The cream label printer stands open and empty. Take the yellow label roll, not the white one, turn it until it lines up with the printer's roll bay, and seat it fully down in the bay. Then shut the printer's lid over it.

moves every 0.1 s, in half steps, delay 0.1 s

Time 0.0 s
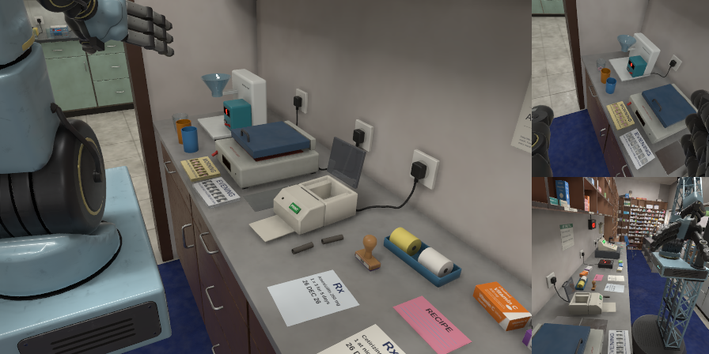C528 R424533484511549586599489494152t500408676i530590678m500590678r470590678e435426337

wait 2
Re492500499
hold
Re485500496
hold
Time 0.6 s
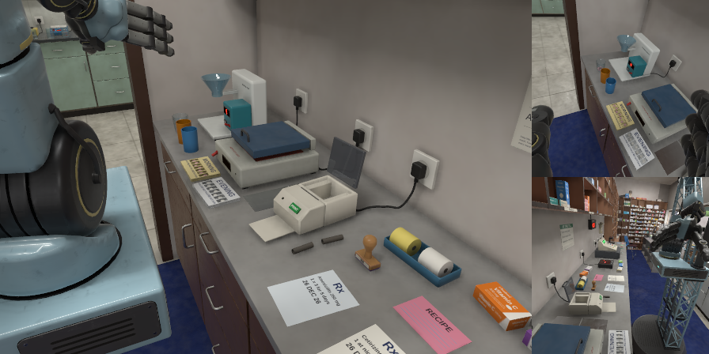C528 R424533484511549586599489494152t500408676i530590678m500590678r470590678e433426336

Re483500496
hold
Re483500496
hold
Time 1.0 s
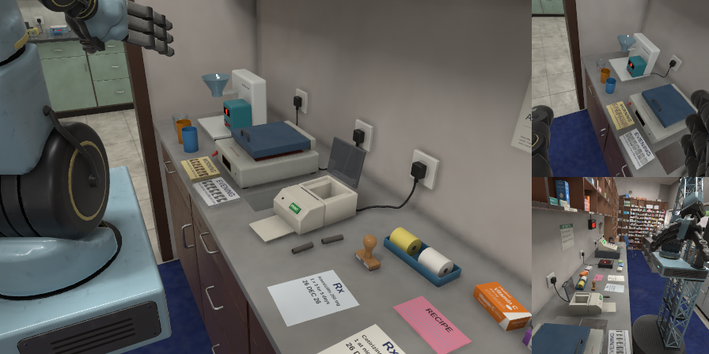C528 R424533484511549586599489494152t500408676i530590678m500590678r470590678e431426336

Re483502496
hold
Re483500496
hold
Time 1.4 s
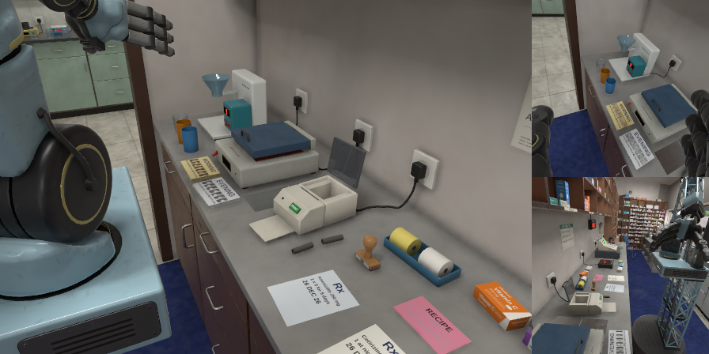C528 R424533484511549586599489494152t500408676i530590678m500590678r470590678e428426335

Re481500496
hold
Re481502496
hold
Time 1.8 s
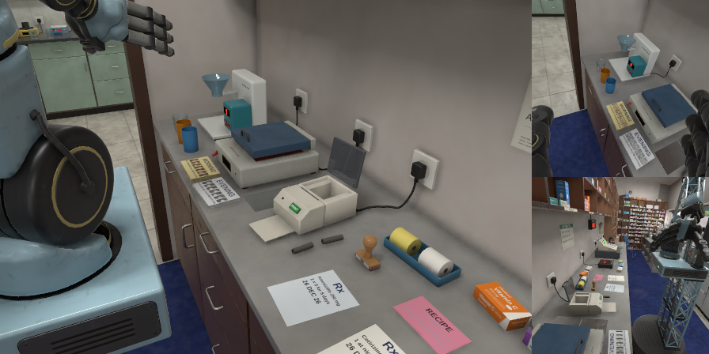C528 R424533484511549586599489494152t500408676i530590678m500590678r470590678e425426335

R504500500t500501500i500499500m500499500r500499500e483502496
R522508497495496493500t500505500i500495500m500495500r500495500
R552520494490492483500t500508500i500492500m500492500r500492500
R584532492482486472500t500510500i500490500m500490500r500490500
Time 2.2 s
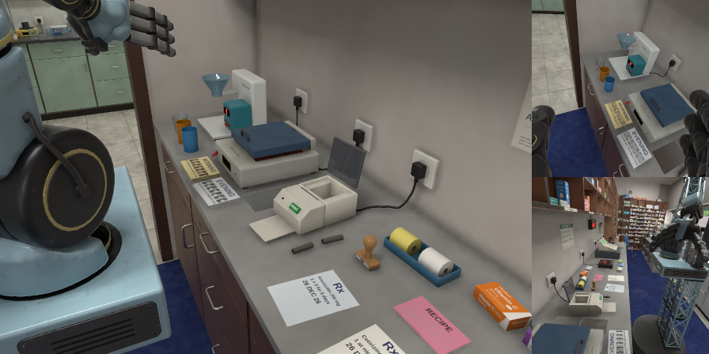C528 R428534484511551585599483497149t500412676i530585679m500585679r470585679e423426335

R606542491478482466500t500510499i500490499m500490499r500490499
R620548489475480463500t500509499i500490499m500490499r500490499
R624552489475478461500t500507500i500490500m500490500r500490500
R610544491478480466500t500506500i500490500m500490500r500490500
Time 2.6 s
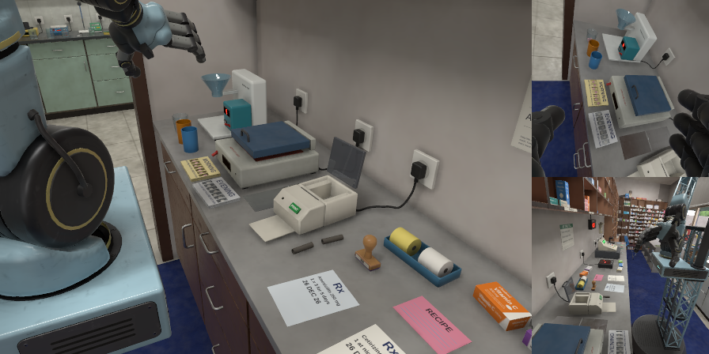C528 R448542482513560579592463512128t500422676i530573678m500573678r470573678e428426339

R592536491480482472500t500506500i500489500m500489500r500489500
R580530492483484476500t500507500i500488500m500488500r500488500
R570526493485486480500t500508499i500488500m500488500r500488500
R554520495488490485500t500509499i500488500m500488500r500488500
